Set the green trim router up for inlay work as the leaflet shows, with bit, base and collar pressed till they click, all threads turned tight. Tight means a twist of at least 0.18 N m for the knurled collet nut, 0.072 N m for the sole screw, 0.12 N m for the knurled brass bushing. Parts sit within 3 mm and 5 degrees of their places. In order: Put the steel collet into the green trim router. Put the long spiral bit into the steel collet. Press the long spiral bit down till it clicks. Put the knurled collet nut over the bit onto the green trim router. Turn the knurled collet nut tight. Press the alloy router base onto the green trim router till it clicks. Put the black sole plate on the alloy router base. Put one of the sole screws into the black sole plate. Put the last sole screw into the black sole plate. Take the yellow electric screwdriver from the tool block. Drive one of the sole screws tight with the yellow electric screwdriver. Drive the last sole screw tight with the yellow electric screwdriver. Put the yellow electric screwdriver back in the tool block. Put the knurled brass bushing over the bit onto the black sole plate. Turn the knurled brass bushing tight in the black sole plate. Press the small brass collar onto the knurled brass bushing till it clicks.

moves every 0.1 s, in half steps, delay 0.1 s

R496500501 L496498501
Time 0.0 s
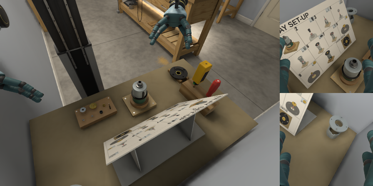C553 R418584296567555450458471414112t519434631i519566631m481566631r481434631e352569394 L529573363478541411404508527112t519566631i519434631m481434631r481566631e528502470

B501503502
B505511506
B510522511
B515534517
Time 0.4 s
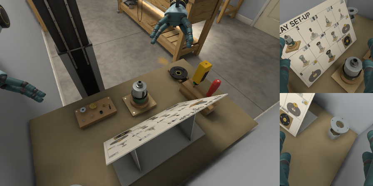C553 R420584297568555450459472413112t519434631i519566631m481566631r481434631e354569393 L531572365480541411404508526112t519566631i519434631m481434631r481566631e530502471

B519543522
B522551526
R507498502 B524556528
B525558530
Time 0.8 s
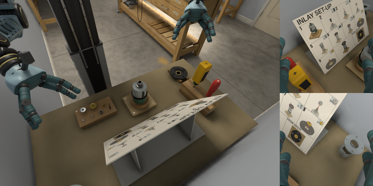C553 R450584301570555455465472411112t519434631i519566631m481566631r481434631e374569393 L556573376485541410402508520112t519566631i519434631m481434631r481566631e545502481

B525558530
B524555528
B522550525
B519543522
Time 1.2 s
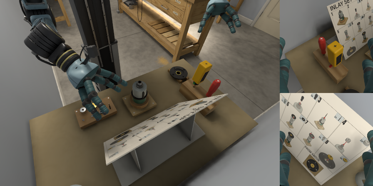C553 R486584308574555461473471408112t519434631i519566631m481566631r481434631e402569394 L585573392493541409401508512112t519566631i519434631m481434631r481566631e565502496

B515534518
B510523512
B505511506
hold
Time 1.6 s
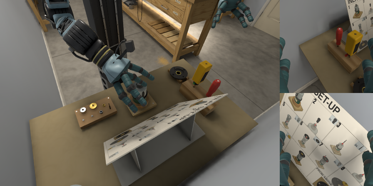C553 R505584314575555464477471407112t519434631i519566631m481566631r481434631e419569395 L600573402497541409401508507112t519566631i519434631m481434631r481566631e577502506

hold
hold
hold
hold
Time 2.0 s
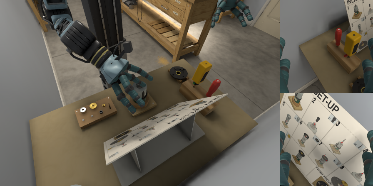C553 R503584313576555464477472407112t519434631i519566631m481566631r481434631e420569395 L598572401497541409401508507112t519566631i519434631m481434631r481566631e577502506

hold
hold
hold
hold
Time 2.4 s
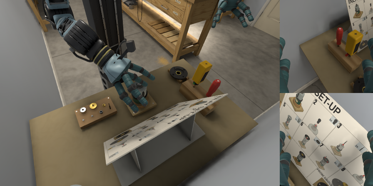C553 R505584314576555464477471407112t519434631i519566631m481566631r481434631e421569395 L600573402497541409401508507112t519566631i519434631m481434631r481566631e577502506

L496498499
L499500498501500496500
L504504492502500487500
L507508483504502475500
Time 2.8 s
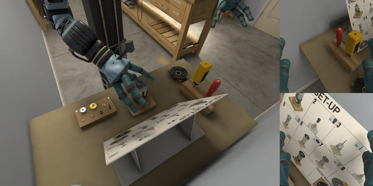C553 R504584314576555464477471407112t519434631i519566631m481566631r481434631e421569395 L600573402497541409401509507112t519566631i519434631m481434631r481566631e577502506

L507510472508504461500
L506514464511506447500
L504518456518510436500
L501522453525516427500
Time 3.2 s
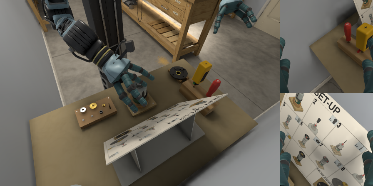C553 R505584314576555464477471407112t519434631i519566631m481566631r481434631e421569395 L602575397505545411406531510112t519566631i519434631m481434631r481566631e578505505

L495524451534524420500
L487524451540532416500
L475524454551544414500
L463522460558554416500e520542455
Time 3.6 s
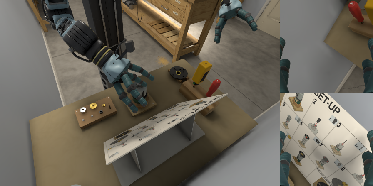C553 R505584314576555464477471407112t519434631i519566631m481566631r481434631e421569395 L601580389516556419431566532112t519566631i519434631m481434631r481566631e581512501

L450520467565568418500e520544448
L438516475568578421500e519542445
L433510483570588427500e519536440
L430502495568594434500e519528438
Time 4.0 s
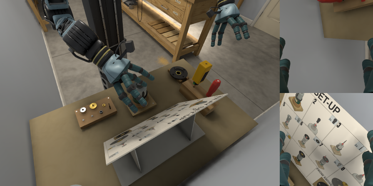C553 R504584314576555464477471407112t519434631i519566631m481566631r481434631e421569395 L594584383519574436486567573112t519566631i519434631m481434631r481566631e584519493

R498500501 L431496503567596443500e517524441
L436492510561596451500
L441488514556590459500
L451486517549582466500
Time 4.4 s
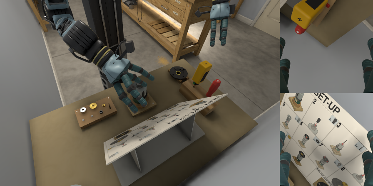C553 R504584314576555464477471407112t519434631i519566631m481566631r481434631e421569395 L583584384517589457548531582112t519566631i519434631m481434631r481566631e587524483

L460486518541570473500
L470486517533554480500e506506468
L479490512523538488500
L487494507513520493500
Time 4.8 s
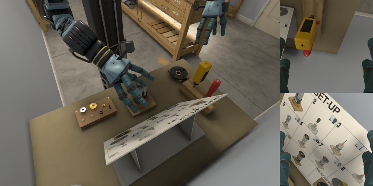C553 R504584314576555464477471407112t519434631i519566631m481566631r481434631e421569395 L576582387517594472579504561112t519566631i519434631m481434631r481566631e589524476

L495498504
L499500503502502499500
hold
L498498501
hold
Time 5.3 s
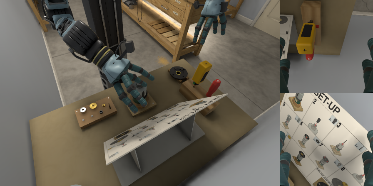C553 R504584314576555464477471407112t519434631i519566631m481566631r481434631e421569395 L575581388517595475583500556112t519566631i519434631m481434631r481566631e589525474

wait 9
R483510506503484508500
R468520511507466514500
R448532516508446523500
R439538519507436527500
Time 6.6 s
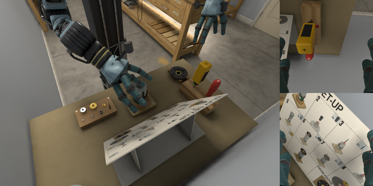C553 R503586315576558471485472405112t519434631i519566631m481566631r481434631e417568392 L576581388517595475583500556112t519566631i519434631m481434631r481566631e589525474

R433542521506428530500
R432544524503426533500
R435544525499424534500
R435544525497426533500
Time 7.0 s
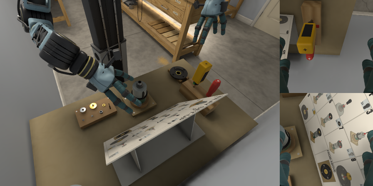C553 R493593319571571501526476406112t519434631i519566631m481566631r481434631e406564377 L575581388517595475583500556112t519566631i519434631m481434631r481566631e589525474

R435544525492426532500e477470428
R433546528488426532500
R433546528485424531500
R434546529483424529500
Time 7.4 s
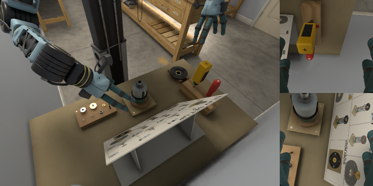C553 R482601323551583524566481427112t519434631i519566631m481566631r481434631e401559365 L575581388517595475583500556112t519566631i519434631m481434631r481566631e589525474

R436544529480426526500
R437544531476426523500
R437546531473426520500
R435546531470426517500
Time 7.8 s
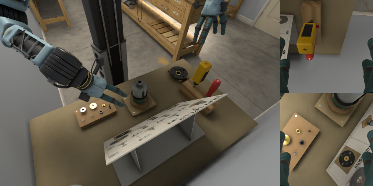C553 R470609328524592531593487464112t519434631i519566631m481566631r481434631e397553359 L575581388517595475583500556112t519566631i519434631m481434631r481566631e589525474

R435546531469428513500
R435544531468428511500
R435544533467428507500
R437544533467428503500
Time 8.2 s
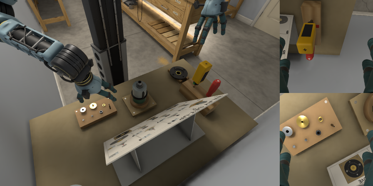C553 R459617332505598519599493508112t519434631i519566631m481566631r481434631e390547357 L575581388517595475583500556112t519566631i519434631m481434631r481566631e589525474

R444540528472438499500
R453532523478448497500
R469518515487468498500e481476511
Re490490508
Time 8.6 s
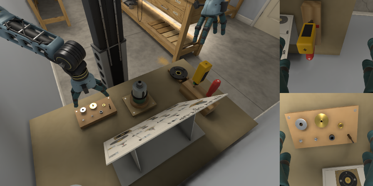C553 R449624337500600503589499545112t519434631i519566631m481566631r481434631e383538358 L575581388517595475583500556112t519566631i519434631m481434631r481566631e589525474

R495502504
hold
hold
hold
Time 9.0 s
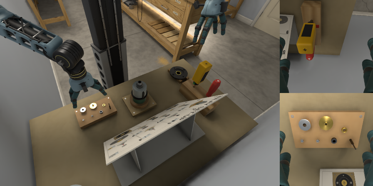C553 R447625337500600500586500551112t519434631i519566631m481566631r481434631e382537359 L575581388517595475583500556112t519566631i519434631m481434631r481566631e589525474

hold
hold
R499498503
hold
R499498503
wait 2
Re501484478
Re505460443
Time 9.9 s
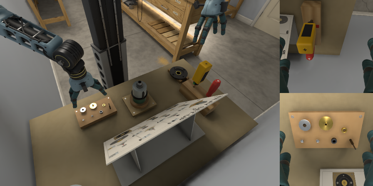C553 R447625338500600500586500551112t519434631i519566631m481566631r481434631e382537360 L575581388517595475583500556112t519566631i519434631m481434631r481566631e589525474

R501500502e514442414
Re522434405
Re529438414
R496498501e528444429
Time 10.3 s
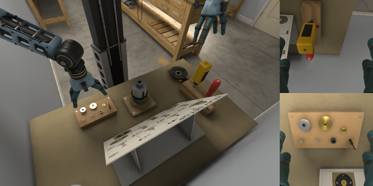C553 R448625338500600500586500551112t519434631i519566631m481566631r481434631e384529348 L575581388517595475583500556112t519566631i519434631m481434631r481566631e589525474

Re525454445
Re523466458
Re520474467
hold
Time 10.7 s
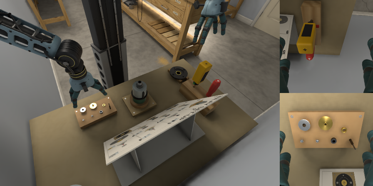C553 R448625338500600500586500551112t519434631i519566631m481566631r481434631e388521338 L575581388517595475583500556112t519566631i519434631m481434631r481566631e589525474

Re514484480
hold
Re510488486
hold
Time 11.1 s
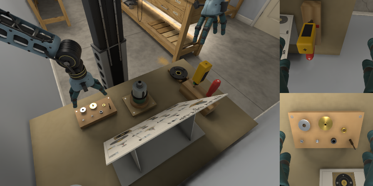C553 R448625338500600500586500551112t519434631i519566631m481566631r481434631e391519334 L575581388517595475583500556112t519566631i519434631m481434631r481566631e589525474

hold
hold
hold
Rt500501500i500499500m500499500r500501500
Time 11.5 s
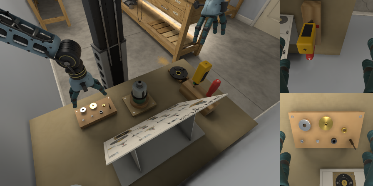C553 R447625338500600500586500551112t519434631i519566631m481566631r481434631e392518333 L575581388517595475583500556112t519566631i519434631m481434631r481566631e589525474

R502502499497502499500t500512500i500488500m500488500r500512500
R503504497497504499500
R506508494497508499500t500511500i500489500m500489500r500511500
R508510493497510499500t500511499i500490499m500490499r500510499
R509512490497514499500t500511498i500489500m500489500r500511500
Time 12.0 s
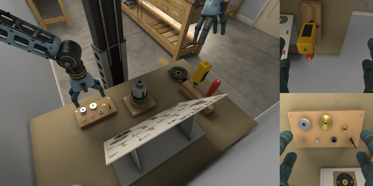C553 R448626337501600499587500549093t519446631i519555632m481555632r481445632e392519334 L575581388517595475583500556112t519566631i519434631m481434631r481566631e589525474

R509514490497514497500t500511493i500489495m500489495r500511495
R511516488495516498500t500515485i500488489m500488489r500512489
R511516488495516498500t500516483i500484483m500484483r500516483
R512516487495516498500t500513486i500486484m500486484r500514484
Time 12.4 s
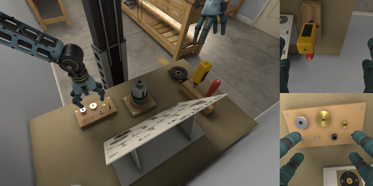C553 R450628335502600498591499542065t519461625i519542628m481542628r481458628e393521334 L575581388517595475583500556112t519566631i519434631m481434631r481566631e589525474

R512518487496516499500t500509491i500489488m500489488r500511488
R512518487496516499500t500508496i500491492m500491492r500509492
R511518488496516499500t500502498i500492495m500492495r500508495
R511518490495516498500t500503499i500493497m500493497r500507497
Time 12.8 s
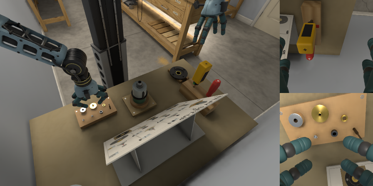C553 R452631332502600495594500533035t519476610i519527612m481527612r481473612e394525334 L575581388517595475583500556112t519566631i519434631m481434631r481566631e589525474

R511518490495516498500t500503500i500498499m500498499r500502499
R511520490495516498500t500502499i500498499m500498499r500502499
R509520490496516499500t500505497i500493496m500493496r500507496
R509520490496518499500t500501500i500498500m500498500r500502500
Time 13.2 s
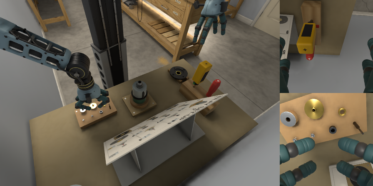C553 R454635330502600492597500524026t519479609i519522609m481522609r481478609e396529335 L575581388517595475583500556112t519566631i519434631m481434631r481566631e589525474

R509520490496518499500
R509520490494516500500
R507522491494516500500
R506522494496516499500i500501500m500501500r500499500
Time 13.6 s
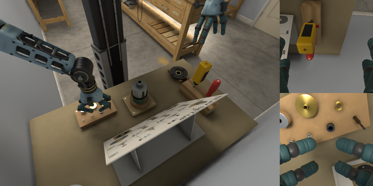C553 R456638328502599490599500514023t519480609i519519609m481519609r481481609e397533335 L575581388517595475583500556112t519566631i519434631m481434631r481566631e589525474

R505520496496514499500
R504518499496512499500
R502518499496512499500
R502518499
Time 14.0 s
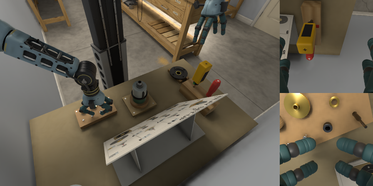C553 R457642327501599487600500506023t519480609i519520609m481520609r481480609e399537337 L575581388517595475583500556112t519566631i519434631m481434631r481566631e589525474

R500518500
R501516502
R498514501
hold
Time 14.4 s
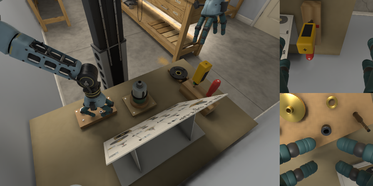C553 R457645326500599486600500502024t519480609i519520609m481520609r481480609e400539338 L575581388517595475583500556112t519566631i519434631m481434631r481566631e589525474

hold
hold
R499500503500502500500
hold
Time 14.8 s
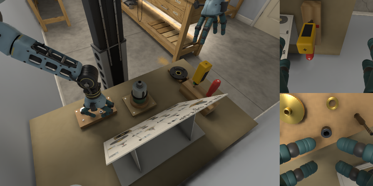C553 R457646326500599486600500502024t519480609i519520609m481520609r481480609e400540338 L575581388517595475583500556112t519566631i519434631m481434631r481566631e589525474

hold
hold
R500510500
R500520500
R500524500
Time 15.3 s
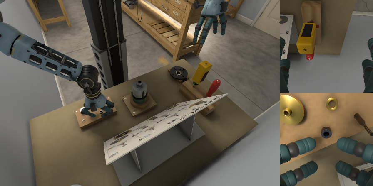C553 R457647327500599486600500501024t519480609i519520609m481520609r481480609e401540338 L575581388517595475583500556112t519566631i519434631m481434631r481566631e589525474

R500518500
hold
hold
R499500503
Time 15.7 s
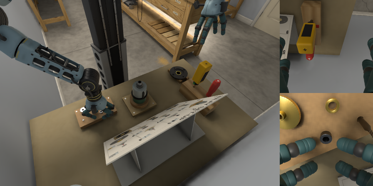C553 R457650326500599486600500501024t519480609i519520609m481520609r481480609e402543339 L575581388517595475583500556112t519566631i519434631m481434631r481566631e589525474

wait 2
Rt500505500i500495500m500495500r500505500
hold
Rt500505500i500495500m500495500r500505500
Rt500505500i500495500m500495500r500505500
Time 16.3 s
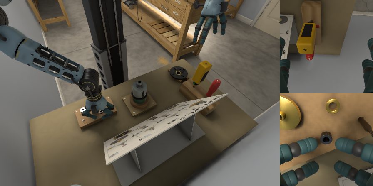C553 R457650326500599486600500501017t519484609i519517609m481517609r481483609e402543339 L575581388517595475583500556112t519566631i519434631m481434631r481566631e589525474

Rt500505500i500495500m500495500r500505500
Rt500505500i500495500m500495500r500505500
Rt500505500i500495500m500495500r500505500
Rt500505500i500495500m500495500r500505500
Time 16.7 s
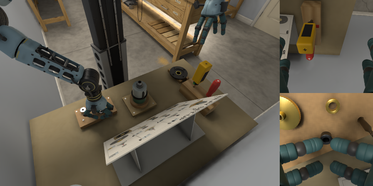C553 R457650326500599486600500501006t519489609i519512609m481512609r481488609e402543339 L575581388517595475583500556112t519566631i519434631m481434631r481566631e589525474

Rt500500499i500500499m500495500r500505500
Ri500500499m500495500r500505500
Rt500503497i500496497m500499499r500501499
Rt500505497i500493496m500497496r500503496
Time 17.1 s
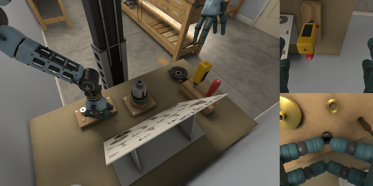C553 R457650326500599486600500501005t519490610i519512610m481507609r481493609e402543339 L575581388517595475583500556112t519566631i519434631m481434631r481566631e589525474

Rt500507496i500491494m500495494r500505494
hold
Rm500496497r500504497
Rt500506496
hold
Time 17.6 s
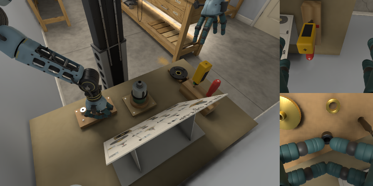C553 R457650326500599486600500501005t519490609i519512610m481506607r481494607e402543339 L575581388517595475583500556112t519566631i519434631m481434631r481566631e589525474

hold
R499480503
R501460502500498500500
R501434504500488500500
R506420504500478500500
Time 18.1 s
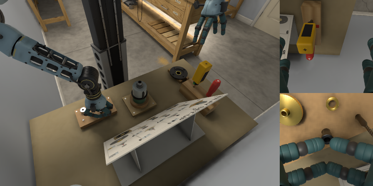C553 R457647326500599486600500502005t519490609i519512610m481506607r481494607e401541338 L575581388517595475583500556112t519566631i519434631m481434631r481566631e589525474

R513410508498466501500
R523410511500460500500
R536414517500454500500
R547420520500452500500
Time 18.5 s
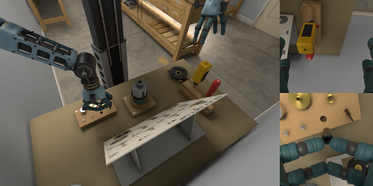C553 R460632327503599486598500521005t519490609i519512610m481506607r481494607e397532335 L575581388517595475583500556112t519566631i519434631m481434631r481566631e589525474

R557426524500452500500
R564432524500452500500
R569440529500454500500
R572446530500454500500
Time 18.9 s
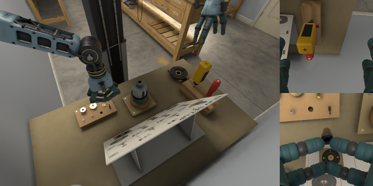C553 R469620331507599487588500547005t519490609i519512610m481506607r481494607e398529333 L575581388517595475583500556112t519566631i519434631m481434631r481566631e589525474

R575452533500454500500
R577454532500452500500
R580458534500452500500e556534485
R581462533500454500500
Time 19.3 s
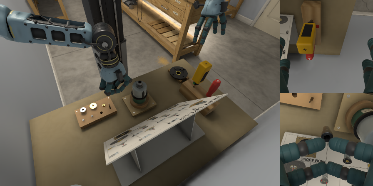C553 R482612336510599490573500569000t519494607i519507607m481506607r481494607e404534331 L575581388517595475583500556112t519566631i519434631m481434631r481566631e589525474

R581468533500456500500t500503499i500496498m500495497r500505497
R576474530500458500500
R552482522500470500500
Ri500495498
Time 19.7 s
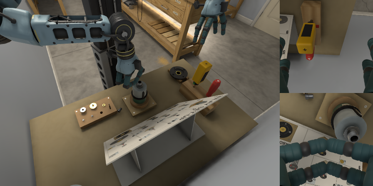C553 R496607341511599492553501585000t519495607i519507607m481506607r481494607e414540329 L575581388517595475583500556112t519566631i519434631m481434631r481566631e589525474

Ri500495497
Rm500495497r500505497
Rt500500501i500499500m500499500r500501500
R489502493501504502500t500496502i500503502m500503502r500497502
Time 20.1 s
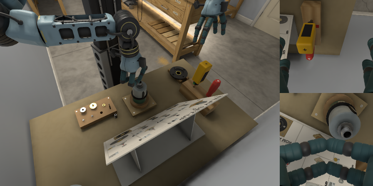C553 R498606342512599493549500587000t519495608i519506607m481506607r481494607e417541329 L575581388517595475583500556112t519566631i519434631m481434631r481566631e589525475

R478506485501510502500t500486505i500513505m500513505r500487505
R463512473501518504500t500479506i500522506m500522506r500478506
R451518464504524505500t500479504i500522505m500522505r500478505
R444524460504528505500
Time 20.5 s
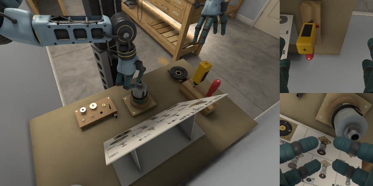C553 R494607339510599493554501584025t519479613i519520613m481520613r481480613e415540329 L575581388517595475583500556112t519566631i519434631m481434631r481566631e589525474

R441532457506530506500i500507501
R443542459505530507500m500503500r500497500
R446550462506530506500
R454558465506530504500
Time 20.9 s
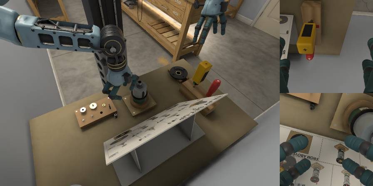C553 R485613332505600495568500573044t519470614i519530614m481530614r481470614e409536329 L575581388517595475583500556112t519566631i519434631m481434631r481566631e589525475

R460564472506530504500
R469566479506530504500
R478564486504528505500
R487556492503524503500
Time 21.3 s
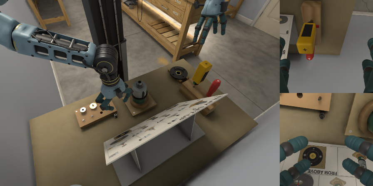C553 R478624327502600498580499560044t519470614i519530614m481530614r481470614e407537331 L575581388517595475583500556112t519566631i519434631m481434631r481566631e589525474

R492546496503518503500
R496532499
hold
R498504501500502500500
